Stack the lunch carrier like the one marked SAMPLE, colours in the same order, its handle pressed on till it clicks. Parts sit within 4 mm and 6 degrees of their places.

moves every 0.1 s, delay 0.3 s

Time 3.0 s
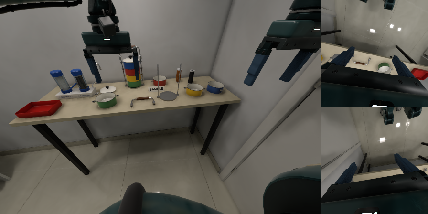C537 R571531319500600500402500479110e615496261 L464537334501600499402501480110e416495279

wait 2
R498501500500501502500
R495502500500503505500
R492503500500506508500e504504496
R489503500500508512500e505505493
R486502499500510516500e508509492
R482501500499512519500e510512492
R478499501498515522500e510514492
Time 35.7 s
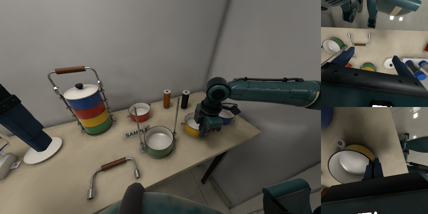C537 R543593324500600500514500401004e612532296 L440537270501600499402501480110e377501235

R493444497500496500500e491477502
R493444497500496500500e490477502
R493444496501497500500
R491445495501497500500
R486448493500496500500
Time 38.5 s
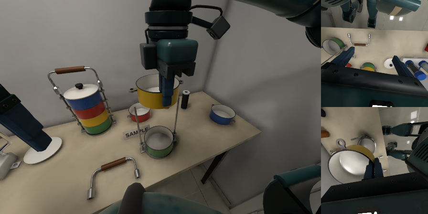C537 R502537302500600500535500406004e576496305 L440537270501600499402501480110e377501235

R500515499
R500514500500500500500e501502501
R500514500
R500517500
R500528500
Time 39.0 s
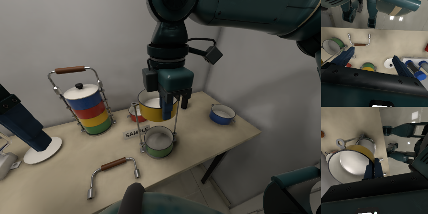C537 R503548301500600500535500406004e577500307 L440537270501600499402501480110e377501235

R500538500
R500545500e499516510
R500545500e498515509
R500539499e497514508
R500530499e498513507
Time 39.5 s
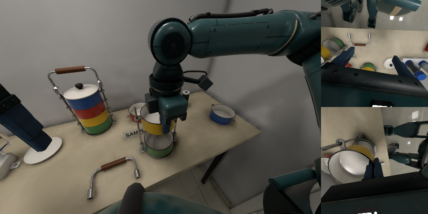C537 R502563301500600500535500406004e577505310 L440537270501600499402501480110e377501235

R500521500e498509505
R500514500
R500507500
hold
hold
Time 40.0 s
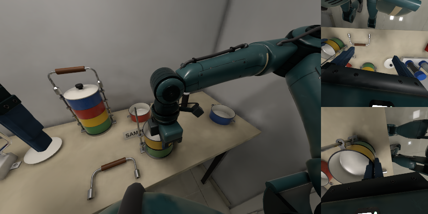C537 R502581301500600500535500406004e575513314 L440537270501600499402501480110e377501235

R501500500500500500524
hold
hold
hold
hold
hold
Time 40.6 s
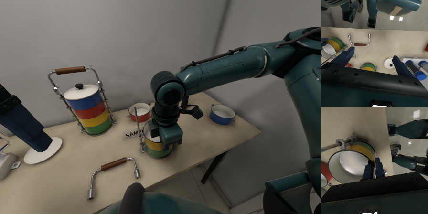C537 R503582301500600500535500406013e575513315 L440538270501600499402501480110e377501235

R500495500
R500485500
R498474504500498500506
R495465511500495500500
R491467522500492500500
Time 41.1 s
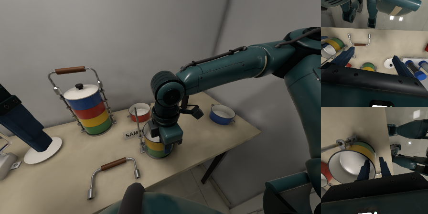C537 R503581301500600500535500406028e575513315 L440538270501600499402501480110e377501235

R486478534500488500500e489497501
R483492542500485499500e484503506
R482503545500484499500e481509509
R482510545500485500500
R483515545501485500500
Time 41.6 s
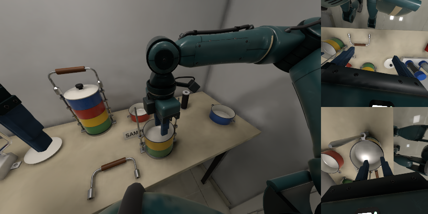C537 R499566310500600500546500411034e574509313 L440537270501600499402501480110e377501235

R483518545501485500500
R483519544501485500500e475516508
R483519543501485500500e474514506
R483519541501485500500e472515505
R486518533501488500500
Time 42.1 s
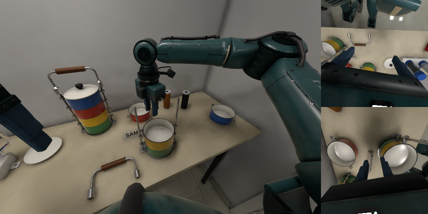C537 R489570334500600499569499428034e562517319 L440537270501600499402501480110e377501235

R491518521501493500500
R496514511501496500500
R499508504
hold
R500501500
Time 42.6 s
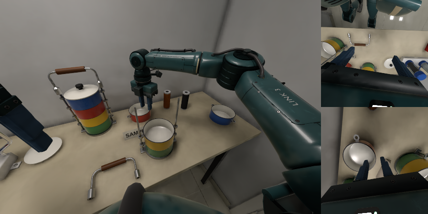C537 R482580353501600500584499445034e549525321 L440538270501600499402501480110e377501235

hold
hold
R499502498500505501500
R499504496500510501500
R499507494500514500500
R499510494500514500500
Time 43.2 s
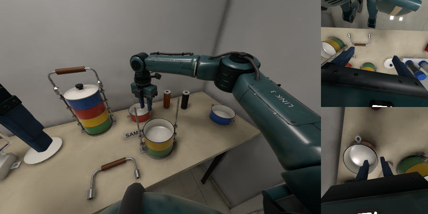C537 R481582354500600500584500446034e549526321 L440538270501600499402501480110e377501235

R499516496500509500500
R500519499e500507501
R500514499e500503500
hold
hold
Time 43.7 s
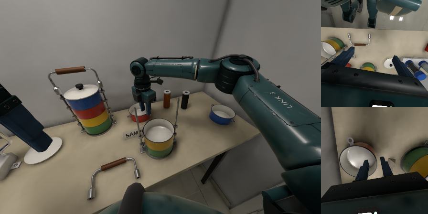C537 R481588351500600500572500430034e549529322 L440538270501600499402501480110e377501235

hold
R500509501500500500484
R501516501500500500466
R501512500
R501504500
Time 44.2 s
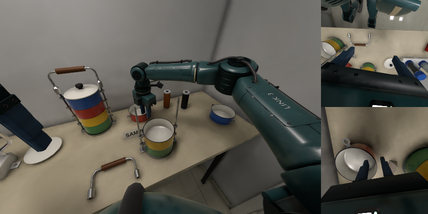C537 R481590351500600500572500430034e549528322 L440537270501600499402501480110e377501235

hold
hold
hold
R500498500
R500489500
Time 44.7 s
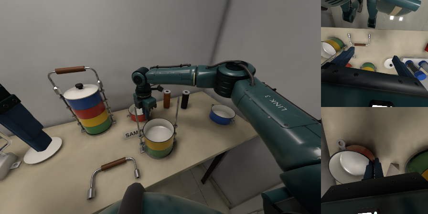C537 R481595351500600500572500430004e550531322 L440537270501600499402501480110e377501235

R500477500500501500500
R502464495500504500500
R505456488500506500500e509474495
R508454480500507500500
R510456475500508501500
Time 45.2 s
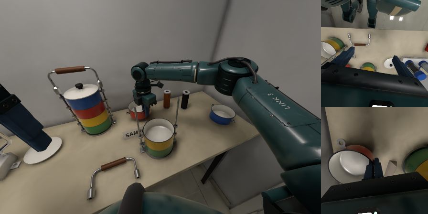C537 R481588351500600500571500429004e550529322 L440537270501600499402501480110e377501235

R512457473500508501500
R512457472500507500500e516474490
R512457472500507500500e514474489
R511457472500508500500e513476488
R512457472499508500500e512477487
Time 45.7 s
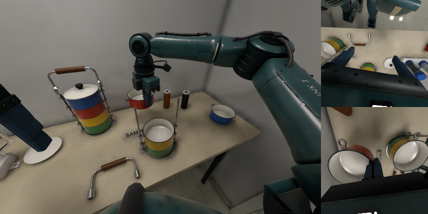C537 R487564339499600500560501420004e558516319 L440537270501600499402501480110e377501235

R512457471499508500500
R514461468500508500500
R515468465500508500500
R517482461500508500500e518485486
R517495460500508500500e520489487
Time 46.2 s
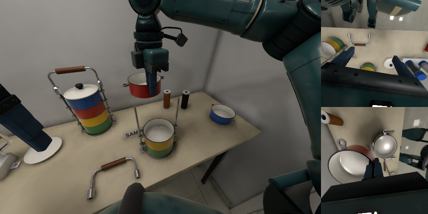C537 R494539321500600500547500412004e567501310 L440537270501600499402501480110e377501235

R514503468499506500500e516495491
R509505479499504500500
R504505489
R502503494500501500500
hold
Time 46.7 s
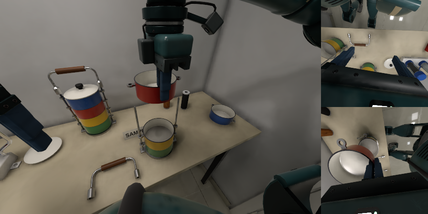C537 R502536305500600500536500407004e574496305 L440537270501600499402501480110e377501235

hold
hold
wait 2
R500510499500499500500
R501521498500497500500
R501522498
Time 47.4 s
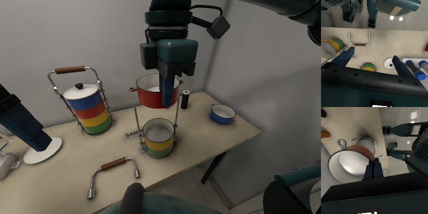C537 R502537302500600500535500406004e576496305 L440537270501600499402501480110e377501235

R501518499
R500515499
R500513500e502502501
R500514500
R500517500501499500500
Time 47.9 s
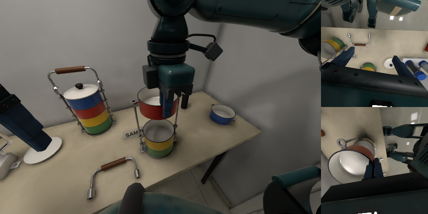C537 R503546301500600500537500407004e577500307 L440537270501600499402501480110e377501235

R500527500
R500535500
R500535500e500512507
R500528499e500508505
R500520499e500507504
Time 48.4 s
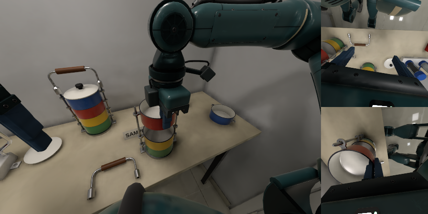C537 R503558302500600500538500407004e577503309 L440537270501600499402501480110e377501235

R500514500e500506504
R500507500e500503502
Re501500500
hold
hold
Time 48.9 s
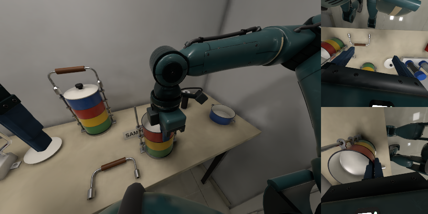C537 R503570301500600501538501407004e576508312 L440537270501600499402501480110e377501235

R500502500499500500524
hold
hold
hold
hold
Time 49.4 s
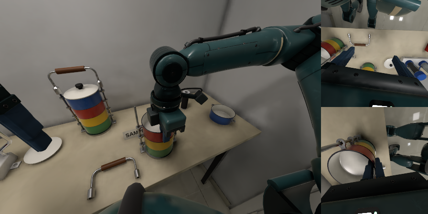C537 R503570301500600500538500407012e576508312 L440537270501600499402501480110e377501235

hold
R500498500
R500488500
R502478500500501500506
R509472501500505500500
R518472502500509500500
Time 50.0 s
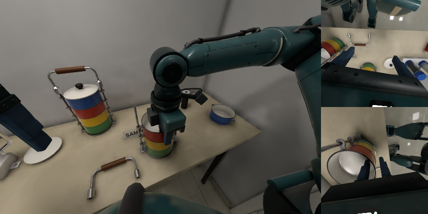C537 R503570301500600500538500407028e576508312 L440537270501600499402501480110e377501235

R527479502500514500500e529493483
R534487502500517500500
R536492504500518500500
R534495506500519500500
R532498509500519499500
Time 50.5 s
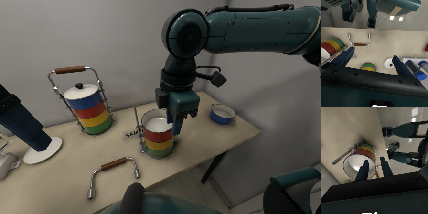C537 R510557302500600500525500403034e585504306 L440537270501600499402501480110e377501235

R530501513500519499500
R528505517500518500500e523511486
R526508521500518500500
R525510524500519500500
R523513526500519500500
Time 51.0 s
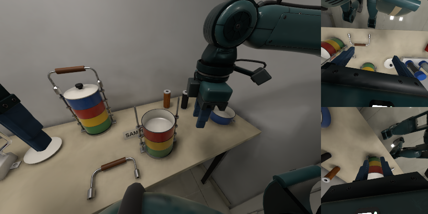C537 R528555306500600500490500400034e602509298 L440537270501600499402501480110e377501235

R522514527500518499500
R522514527500518499500
R522514527500519500500
R522515527500519500500
R522514527501518500500e505506496
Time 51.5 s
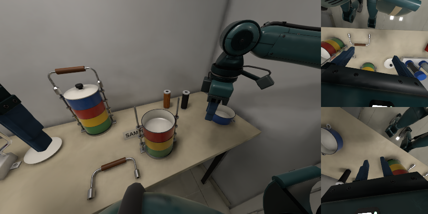C537 R541561319499600500457500410034e611517293 L440537270501600499402501480110e377501235

R521514527501518500500
R522513527501519500500
R522515527500519499500
R522514527500518500500
R521514527501518500500
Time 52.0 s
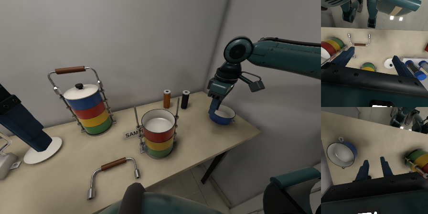C537 R554570335499600500426499433034e614523291 L440537270501600499402501480110e377501235

R522514526501518500500
R520514525500517499500
R514514518500512500500
R508513510501507500500
R504509504e500499500
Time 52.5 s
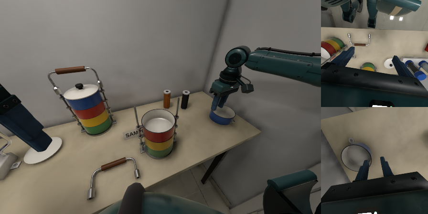C537 R565577349499600500409499459034e614525292 L440537270501600499402501480110e377501235

R501504501500501500500
R499501500
hold
hold
hold
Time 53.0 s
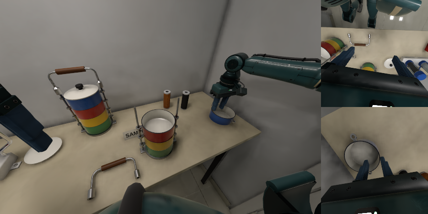C537 R569583354499600500404499471034e613526293 L440538270501600499402501480110e377501235

R495507494500496499500
R490514489500493499500
R492519491
R497520496
R500514499
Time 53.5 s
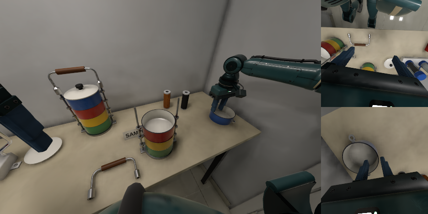C537 R568585352500600500405500468034e614526293 L440538270501600499402501480110e377501235

hold
hold
hold
R500508500500499500484
R500516500500499500466
R500513500
